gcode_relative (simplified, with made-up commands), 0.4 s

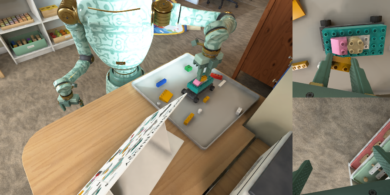R 372 -294 559, 0 0 -100, 0 100 0, 110. L 446 421 914, 2 1 -100, -41 91 0, 30. Base. Camera 1057 169 1440, -67 0 -74, -2 100 1

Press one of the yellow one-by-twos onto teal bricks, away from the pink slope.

T2 G91 G1 X-58.7 Y12.4 Z-3.6 A0.3 B0.0 C14.0 S19.1
